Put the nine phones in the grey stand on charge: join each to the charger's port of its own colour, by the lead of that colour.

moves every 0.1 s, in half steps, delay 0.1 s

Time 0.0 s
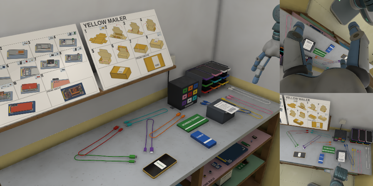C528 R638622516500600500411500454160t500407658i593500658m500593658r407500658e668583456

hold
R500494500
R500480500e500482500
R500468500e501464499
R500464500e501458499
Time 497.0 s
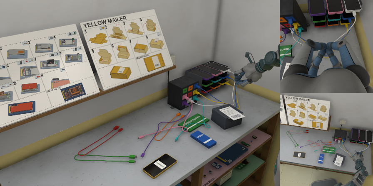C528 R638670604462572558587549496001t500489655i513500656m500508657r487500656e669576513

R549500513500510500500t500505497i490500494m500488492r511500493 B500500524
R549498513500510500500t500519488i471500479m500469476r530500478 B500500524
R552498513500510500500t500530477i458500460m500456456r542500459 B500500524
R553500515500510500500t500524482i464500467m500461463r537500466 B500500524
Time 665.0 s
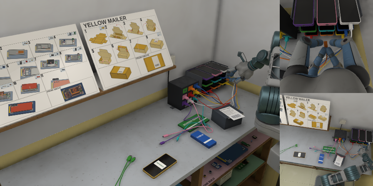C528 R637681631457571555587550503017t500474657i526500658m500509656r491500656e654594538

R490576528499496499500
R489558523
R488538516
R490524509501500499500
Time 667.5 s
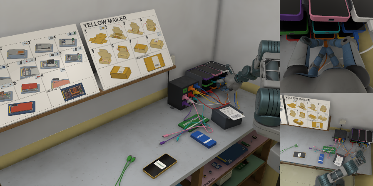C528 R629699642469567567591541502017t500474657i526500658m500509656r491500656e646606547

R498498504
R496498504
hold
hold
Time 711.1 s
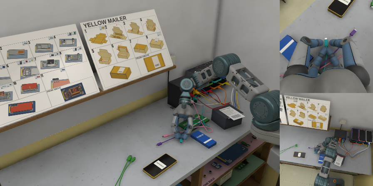C528 R550709528485573433441548565017t500474658i526500658m500510655r491500656e596619539

Rm501485491
R500504497499500499500m501485492r511499493
Rm501485492
Rm501485492
Rt500506500i494500500m500504502r496500502
R499500499501500499500
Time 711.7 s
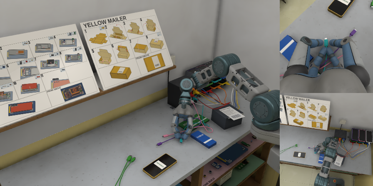C528 R550709528486573433441548565017t500474658i526500658m500510656r491500656e596619539

R496496501506500498500t500506500
R493496501t500506499i494500499
R496494501t500503499i496500498m500498499r502500499
Rt500508496i486500494m500487494r513500494
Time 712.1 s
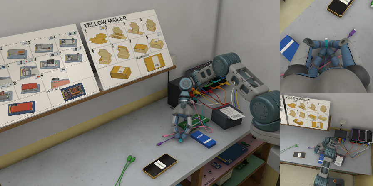C528 R549708528486575435442547566012t500482657i519500657m500513657r488500657e596618538

Rt500502500i498500500m500503500r497500500
Rm500505501r495500501
Rr494500501
R499500496t500499501r497500501
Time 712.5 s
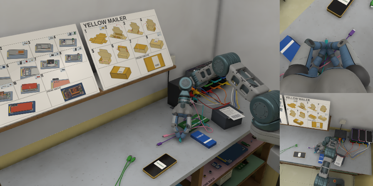C528 R549708528486575435442547566009t500485657i514500656m500513657r487500657e596618538

R498500489
R497500487
R498500489
hold
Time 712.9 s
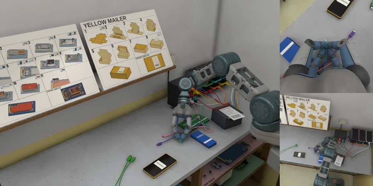C528 R548708526486575435442547566013t500484658i516500657m500516657r484500658e595617537

R500500497
hold
hold
hold
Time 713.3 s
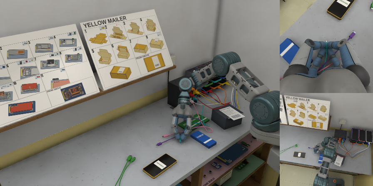C528 R548708525486575435442547566013t500484658i516500657m500516657r484500658e595616536

R500502503
R501502507
R500506506
R500508503
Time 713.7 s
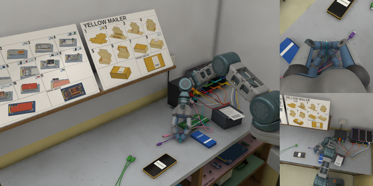C528 R548708526486575435442547566013t500484658i516500657m500516657r485500658e595617537

R500508500
R500510500
Rm500502502r497500501
Rm500503502r496500502
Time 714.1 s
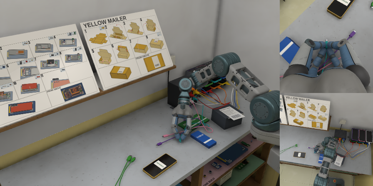C528 R548708526486575435442547566011t500484658i516500657m500514656r487500656e595617537

Rr495500502
Rm500505503
Rr494500503
Rm500506503
Rr493500503
Rm500507504
Rt500488500i510500500m500487495r512500495
Rm500485494r515500494
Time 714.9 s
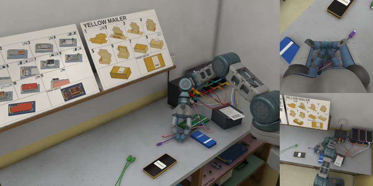C528 R548708526486575435442547566010t500484658i516500657m500513656r487500656e595617537

Ri511500501m500486494
Rt500496500m500489495r512500495
Rm500490495r511500495
Ri502500500r510500495
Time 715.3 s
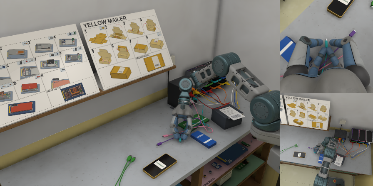C528 R548709527486575435442547566019t500472658i527500658m500511657r489500657e595617537

hold
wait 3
Rm500498502r509500497
Rm500495501r514500495
Rm500493500r514500494
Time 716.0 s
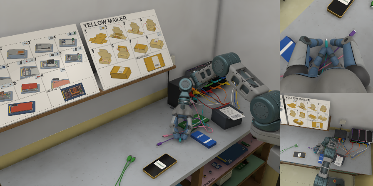C528 R548709527486575435442547566020t500472658i528500658m500511657r489500657e595617537

Rr517500491
Rm500493498r520500488
Rm500494496
R499510493m500495496r519500488
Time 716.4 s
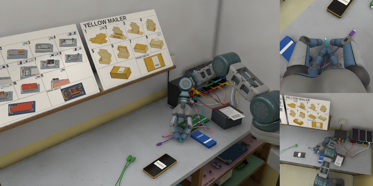C528 R548708527486575435442547567019t500472658i528500658m500509659r491500657e595617537

Rm500499497
Rm500500498
Rm500500497r519500488
Rm500498498r519500488
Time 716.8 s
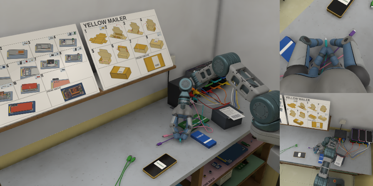C528 R548709527486575435442547567019t500472658i528500658m500510657r492500657e595617537

hold
Rm500496500r518500488
Rm500494500
R499504496m500491499
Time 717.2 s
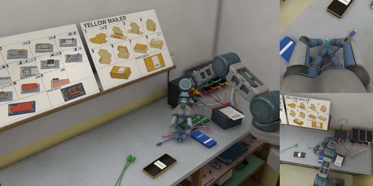C528 R548709527486575435442547566020t500472658i528500658m500511656r493500656e595617537

R499504496m500491499r518500488
R496504496
R496502496r517500488
R495504497r517500489
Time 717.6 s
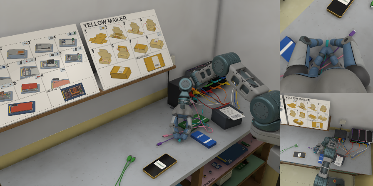C528 R548708527486575435442547567018t500472658i528500658m500509658r493500656e595617537

R493504498m500493496r516500489
R492504499m500495496r508500495
R492504499m500499497r504500497
Rm500499498r503500498
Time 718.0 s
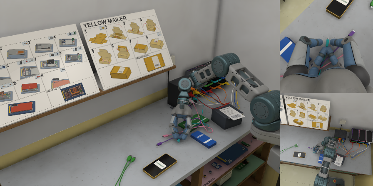C528 R547708527487575435442547566019t500472658i528500658m500509659r493500656e595618537

Rm500499499r503500499
R497504500r503500499
hold
hold
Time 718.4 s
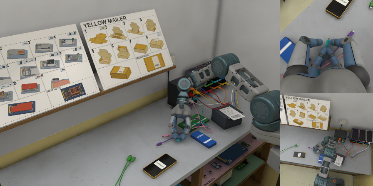C528 R547708527487575435442547566020t500472658i528500658m500511658r492500656e594618538

hold
hold
hold
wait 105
R499500499t500505500i495500500m500510500r497500502
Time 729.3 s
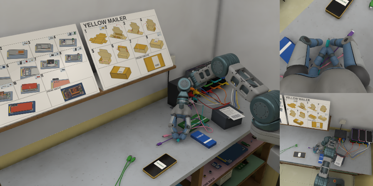C528 R547708527486575435442547566020t500472658i528500658m500511658r492500656e594619538

R499496499
R500492500t500506500i495500500m500509499r498500501
R501490501i496500500m500506500r488500501
R504486504r488500500
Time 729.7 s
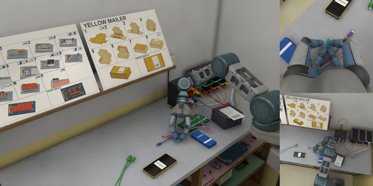C528 R547707527486575435442547566023t500477658i524500658m500519658r490500657e595618537

R504484507r490500500
R502486509
R502490509
hold
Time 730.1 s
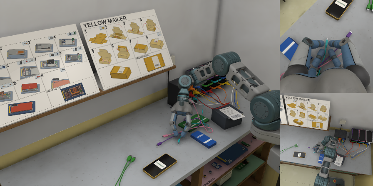C528 R547704528486575435442547567024t500478658i522500658m500522658r479500658e596617538

hold
R500500500
hold
hold
hold
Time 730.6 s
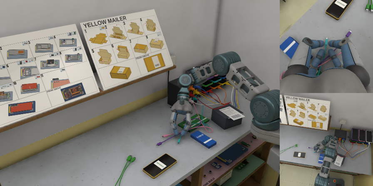C528 R547704529486575435442547566024t500478658i522500658m500522658r478500658e596617539

R499508493499508501500t500504499i494500498m500494498r506500498
R498516486499514501500t500515492i477500488m500477488r523500488
R500518482500514500500t500506497i491500496m500491496r509500496
R500516484500512500500t500515492i477500486m500477486r523500486
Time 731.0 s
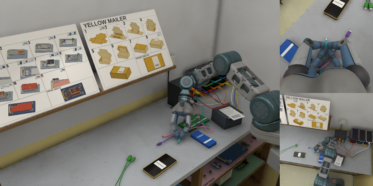C528 R547706527482574435446547570005t500487654i511500653m500511653r489500653e596616537

R499514490500508500500t500495503i505500503m500505503r495500503
R499514496m500504503
Rt500495503i505500503r495500503
Rt500501500i498500500m500498500r501500500
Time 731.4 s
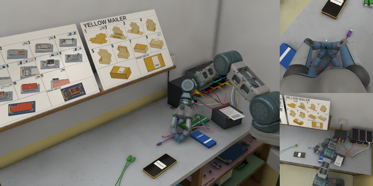C528 R547709525479574436449547572010t500484656i513500655m500513655r487500654e596615535

hold
Rm500498499
Rr502500499
R500502497t500501500i498500499
Rt500486502i512500503m500488497r511500497
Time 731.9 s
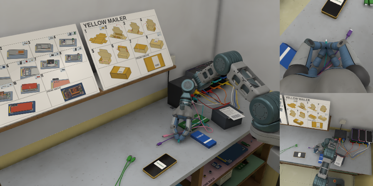C528 R547709525479574436449547572008t500486655i512500655m500512655r488500654e596615535

Ri512500502m500490498r510500499
Ri512500502r509500499
Ri509500500
Ri506500500
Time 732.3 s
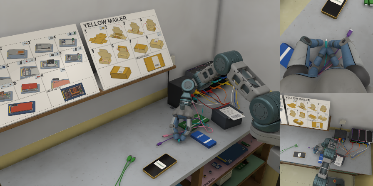C528 R547709525479574436449547572019t500473657i522500657m500511656r489500657e596614535

Rr508501496
Rr508501496
hold
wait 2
R499500499
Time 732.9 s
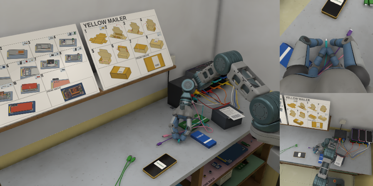C528 R547709525479574436449547572020t500472657i528500657m500511657r489500657e596614535

R499496499
R500492497
R500490497
R500490500m500491496
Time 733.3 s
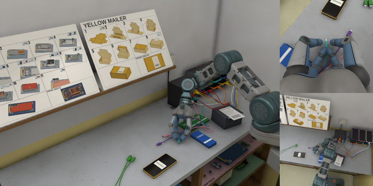C528 R547708525479574436449547572020t500472657i528500657m500511657r489500657e596614535

R500492500m500490497
hold
hold
hold
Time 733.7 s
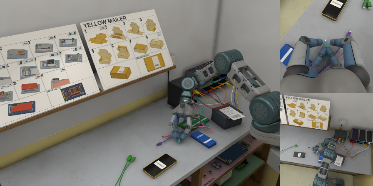C528 R547706525479574436449547572017t500472657i528500657m500508657r490500657e597613535

hold
R503478500500506500500
R503456500500514500500
R507438499500522500500
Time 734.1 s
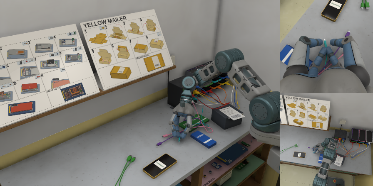C528 R547703525477574437452547574016t500472657i528500657m500507657r491500657e597612534

R511432501499528501500
R513432502496532501500
R514436504496536501500
R514440504497536503500
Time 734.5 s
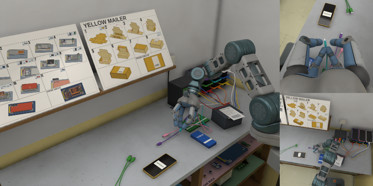C528 R549689526463573443468548582016t500472657i528500657m500507657r491500657e605599528

R515440502497534503500
R515440502497534503500
R514440504497536503500
R514440504497534503500
